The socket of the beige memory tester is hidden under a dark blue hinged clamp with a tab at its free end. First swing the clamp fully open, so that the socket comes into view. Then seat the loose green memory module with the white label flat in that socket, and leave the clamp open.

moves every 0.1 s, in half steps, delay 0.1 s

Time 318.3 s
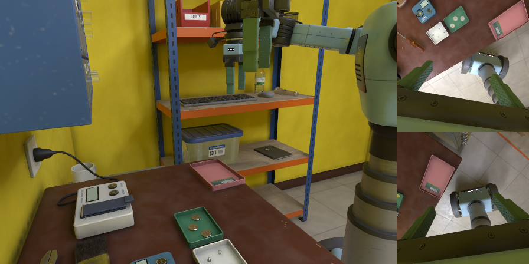C516 R527526442500600500541500591110e575481498 L524507362500600500542500591110e564453298

hold
R500504500 L500504500
R500514500e500514500 L500514500e500514500
R500526500e500528500 L500526500e500528500
R500538500e500538500 L500538500e500538500
R500548500e500544502 L500546500e498542500
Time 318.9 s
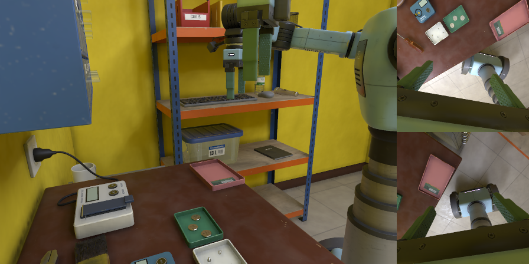C516 R527530442500600500541500591110e575484498 L524511362500600500542500591110e564456298

R500552500e500546502 L500550500e498544498
R500544500e500542500 L500546500e498542500
R500536500e500538500 L500538500e500538500
R500536500e500538500 L500536500e500538500
R500536500e500536500 L500536500e502538500
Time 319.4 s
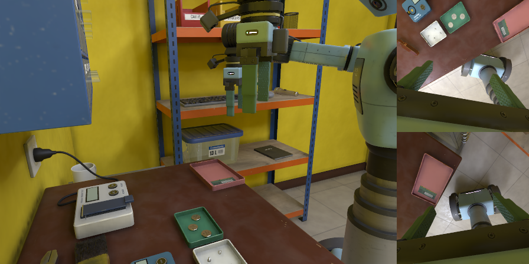C516 R528543442500600500541500591110e575496498 L524524362500600500542500591110e563468298

R500542500e500540500 L500540500e500540500
R500538500e500540500 L500538500e500538500
R500538500e500538500 L500538500e500538500
R500536500e500536500 L500536500e500538500
R500538500e500538500 L500538500e500538500
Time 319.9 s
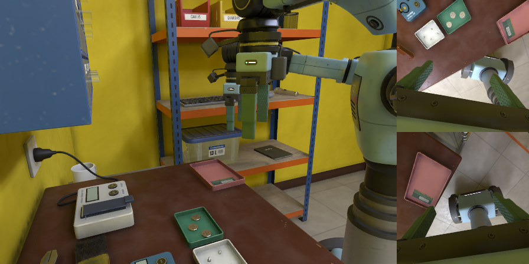C516 R528553442500600500541500591110e575506498 L524534362500600500542500591110e563478298

R500538500e500538500 L500538500e500538500
R500536500e500538500 L500538500e500538500
R500532500e500534500 L500532500e502536500
R500524500e500530498 L500522500e504532502
L500510500
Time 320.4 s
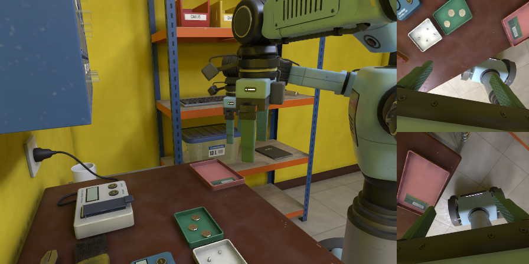C516 R527562442500600500541500591110e575516498 L524543362500600500542500591110e563489298

hold
hold
hold
hold
R501498506 L484508505501490506460
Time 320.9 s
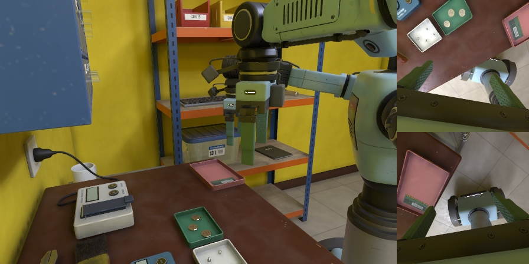C516 R527563442500600500541500591110e575518498 L524544362500600500542500591110e564491298

R505492512 L465514511503482510460
R507488515 L450518516503476514460
R507486517 L444520517502470518460
R508482521 L442522517504468518474
R510480523 L442522517504470518500
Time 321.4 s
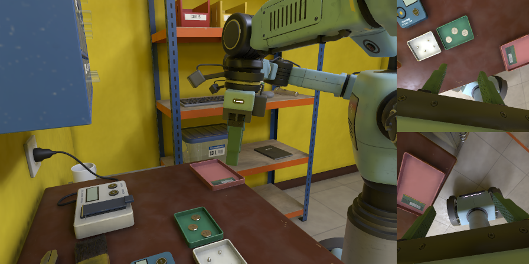C516 R529561446500600500541500591110e577517500 L513549366488599501522501598053e561488302

R510480523 L442522515504470518500
R510482523 L442520515504468520500
R510482523 L442520515504468520500
R510480523 L444520515504470518500
R510480523 L444520515504470518500
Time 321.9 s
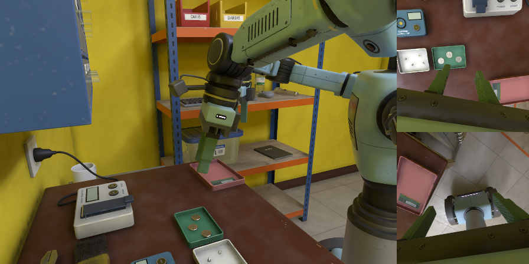C516 R532555452500600500541500591110e580515506 L497555370471596499492499600048e556483310

R510480523 L442520515504470518500e470494539
R510482523 L442520515504470518500e463512529
R508482523e517478516 L442520515504470520500e458524524
R508482523e521468516 L444520515504470520500e459522528
R510480523e519476516 L444518515504470518500e459524530
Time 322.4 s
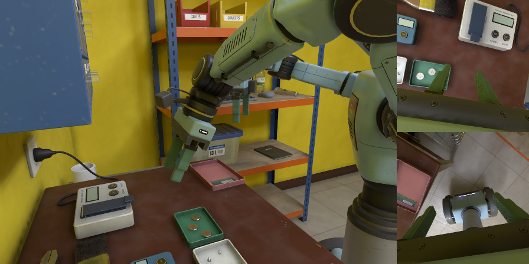C516 R534551458500600500541500591110e584512510 L483560374457590493468492594048e547484320

R508486519 L444518515504470518500e457532528
R505490512 L447520513504470518500e457538526
R503492510 L455516510503474516500e466532525
R503492508 L465510507503482512500e476520522
L482504504501490506500e489508513
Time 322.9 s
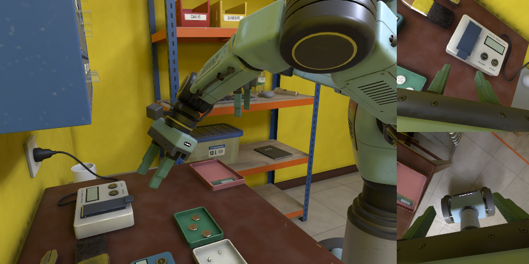C516 R536547462500600500541500591110e587508513 L468565378446582482444481580048e536492328

hold
R500500500
hold
L500504500500500502500
L494512499499494508500
L486522499499486516500
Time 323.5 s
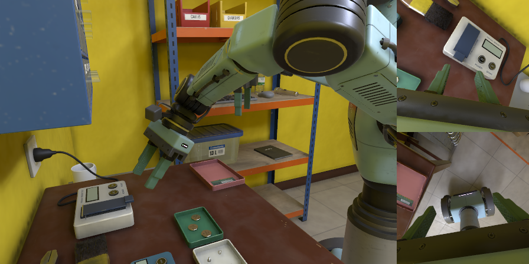C516 R537546463500600500541500591110e588508514 L467566378445581481442480579048e534493330

L482530500500480522500e480520526
L480534500500478524500e474534524
R500500500 L476532498500480522500e476532526
L474524496500484520500e482520526
L476514494499492512500e488514517
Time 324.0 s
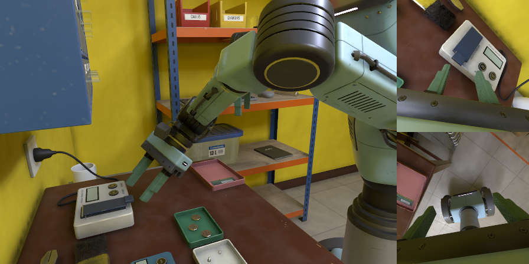C516 R537546463500600500541500591110e588508514 L462574378435570470434468568048e529499337

L481506492
L488508495494500497500
L494510497490500495500
L496506500484500495500
L498506498481500492500e490512521
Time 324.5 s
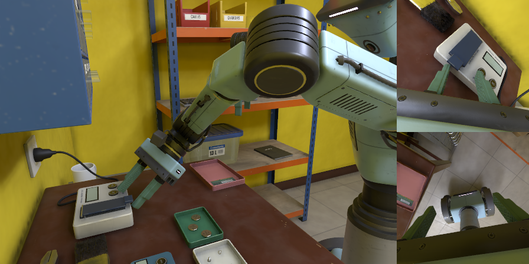C516 R537546463500600500541500591110e588508514 L458576377434566465433468566049e527501341

L498506498479500490500e488520517
L498506498479500490500
L500506498479502490500e490516519
L500506498481500488500e491520511
L502508498489500491500
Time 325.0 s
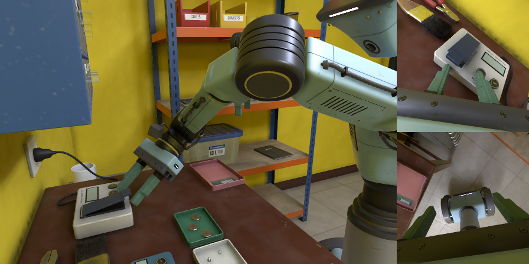C516 R537546463500600500541500591110e588508514 L457575377437562453431483571048e525504346

hold
hold
hold
L496492496498502496500
L493472493498506496500
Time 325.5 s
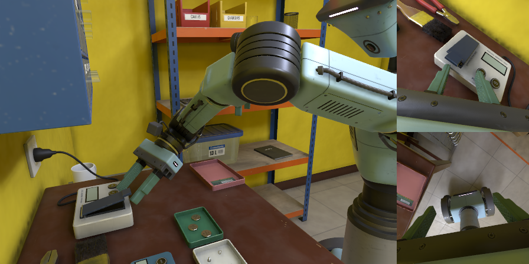C516 R537546463500600500541500591110e588508514 L457575377439561450431489571048e524505347

L481452492498514496500
L469446491497522494500
L455452488495528493500e511490465
L447462485495532493500
L443472483495532493500
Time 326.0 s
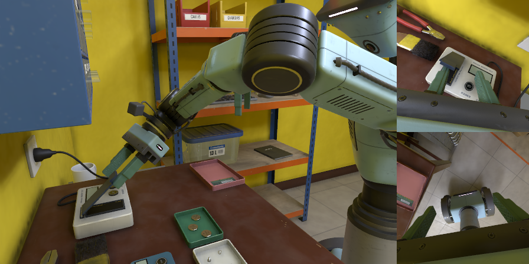C516 R537546463500600500541500591110e588508514 L449563374433563460445494583048e527501341

L445478483494532495500
L451488485494526495500
L457496484496516498500
L469502489
L479502492500502500500
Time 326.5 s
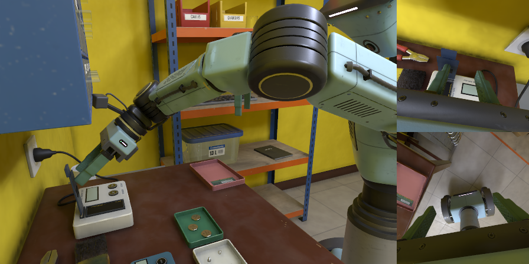C516 R537546463500600500541500591110e588508514 L435559370428564473464500593048e528502336

hold
L498502500
hold
L498502500
hold
L504500500
L530496503503500494500
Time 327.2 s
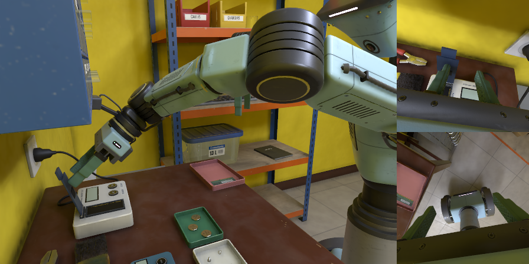C516 R537546463500600500541500591110e588508514 L434559370428564473465500594048e527503337

L562490506505500486500
L587486510508500483500e526478456
L601488513508500479500e528480454
L604494522508500479500e525480466
L603500534506500480489e518484480
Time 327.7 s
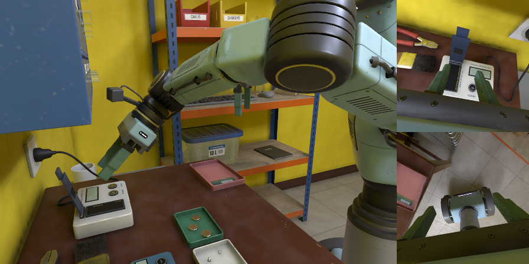C516 R537546463500600500541500591110e588508514 L451557372436573477465500594048e532498328

L600510543506500482500e511488495
L596520549505498484500e503488506
L591524555503498484500e498486520
L589526558503500486500e493488530
L587528558503500486500e491490533
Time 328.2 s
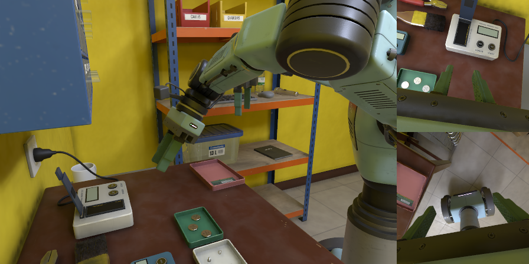C516 R537546463500600500541500591110e588508514 L475559381447582480465500594037e535494327

L587528558503500488500e490490539
L587530558503500488500
L585528558503500486500
L585526558503500486500
L583526556503500488500e483508549
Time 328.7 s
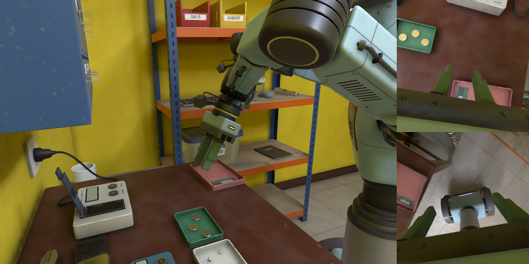C516 R537546463500600500541500591110e588508514 L499566397457588482465502594037e533491339

L570524549505500490500e473534534
L553518537503500492500e468550521
L528510521e479536510
L509504507500500498500
hold
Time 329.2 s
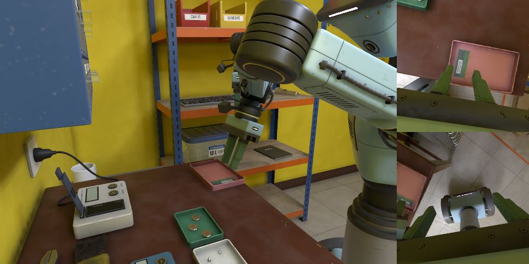C516 R537546463500600500541500591110e588508514 L518572410465592485465502594037e527498348

hold
L490514495
L483528492
L487536493
L496538498
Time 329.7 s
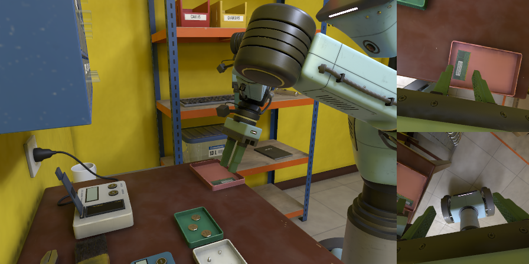C516 R537546463500600500541500591110e588508514 L517575409465593485465502594037e526500347

L500530500
L500522500
L500516500e494514501
L500514500e494514501
L500516500e494514501
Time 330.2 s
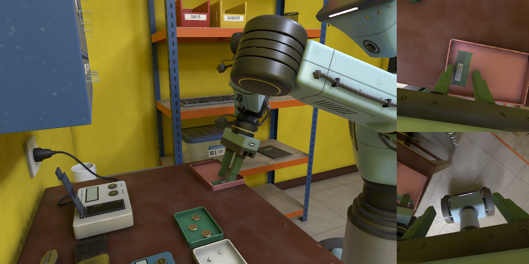C516 R537546463500600500541500591110e588508514 L516582409465592485465502594037e525503348

Le496510502
hold
hold
L500514500498500496497
hold
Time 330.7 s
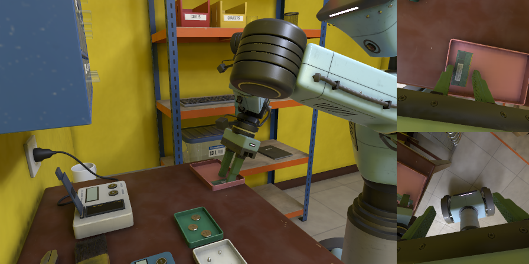C516 R537546463500600500541500591110e588508514 L516582409464592485465501594037e524504348

L500514498498500498497
hold
L500514496498500498497
hold
L502512496
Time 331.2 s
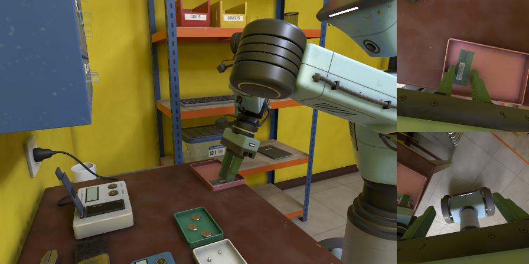C516 R537546463500600500541500591110e588508514 L516582409464592486465501594029e524504348

L502500496
L500482496
L494450495
L487428491e517472473
L459440470500500498500e515490451
L426468451e512506437
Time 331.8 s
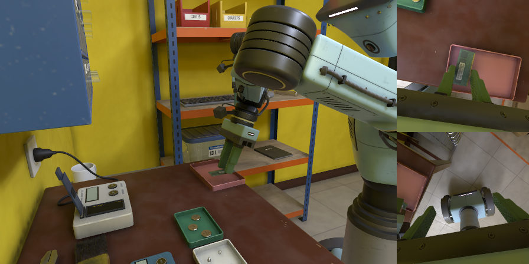C516 R537546463500600500541500591110e588508514 L515573408465593485465502594029e527499345

L411488442502500498500e514506439
L409496439502500498500e515504449
L407498439502500498500
L407500437502500498500e511508465
L407500437502500498500e510502475
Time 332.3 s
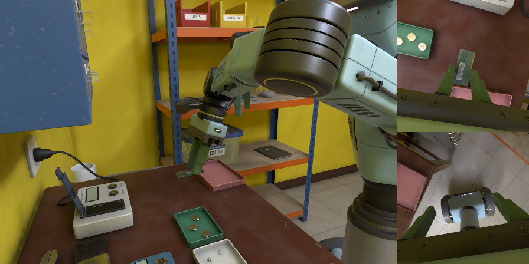C516 R537546463500600500541500591110e588508514 L492568393468594487465501594029e530501330

L409498439502500500500
L409500441502500500500
L409502439502500498500e496506502
L413502444
L420502454502500502500
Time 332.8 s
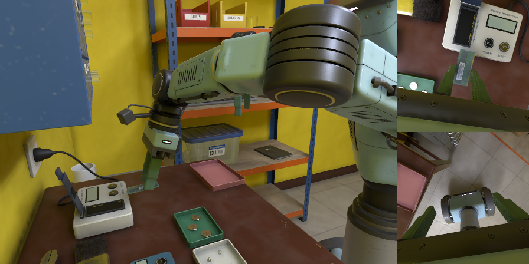C516 R537546463500600500541500591110e588508514 L469569378469595489465500594029e531503326

L437514468
L455518482
L477512492500500500500
hold
L500500502
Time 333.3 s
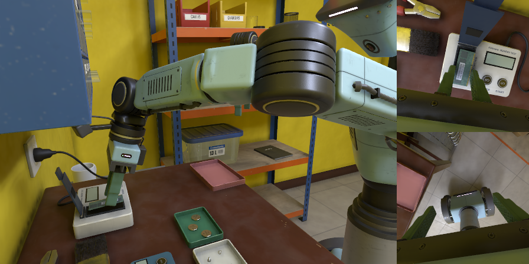C516 R537546463500600500541500591110e588508514 L451572368470595490465499594029e528507330

hold
hold
hold
L500506498500498502500
L500510498
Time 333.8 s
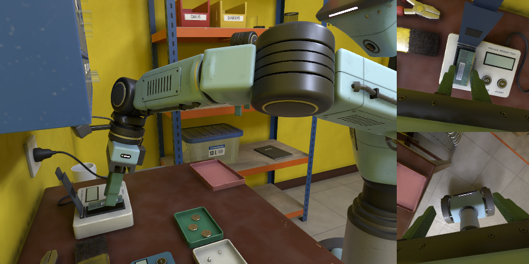C516 R537546463500600500541500591110e588508514 L451572368470595490465499594029e527507330

L500510496500496500500
L500508498
L498506498
hold
L498502500
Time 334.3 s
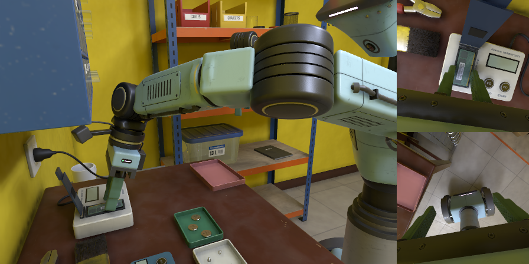C516 R537546463500600500541500591110e588508514 L451574368469595489463499593029e527508330

hold
hold
L500502500500500502510
hold
hold
hold
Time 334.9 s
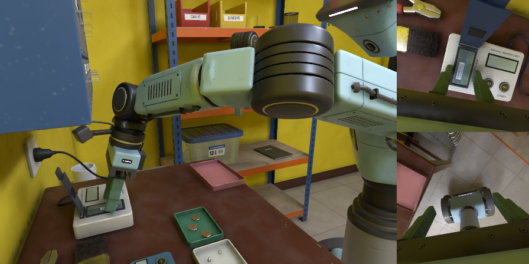C516 R537546463500600500541500591110e588508514 L451574368468594489463498593039e527508330

L500498498
L504484500
L512466505500500500525
L529454511
L545452516
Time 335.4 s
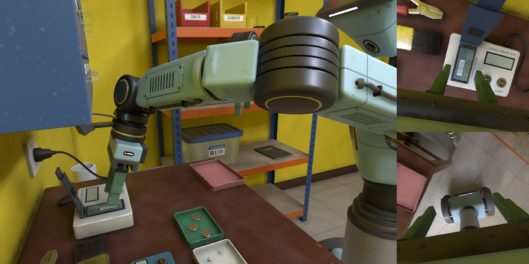C516 R537546463500600500541500591110e588508514 L453569368468594489463498593053e528506330

L556454521e520478476
L560458522
L551466519
L537474513
L519486508
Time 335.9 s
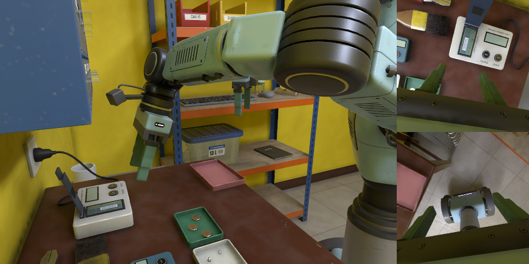C516 R537546463500600500541500591110e588508514 L467558373468594489463498593064e533499324

L506496503
hold
hold
hold
hold
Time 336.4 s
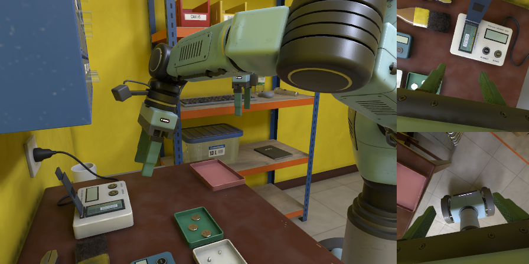C516 R537546463500600500541500591110e588508514 L468557374468594489463499593064e534498323

hold
hold
hold
hold
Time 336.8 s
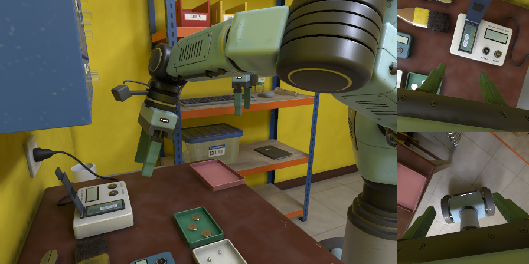C516 R537546463500600500541500591110e588508514 L468557374469594489463499593064e534498323

hold
hold
hold
hold
hold
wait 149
done
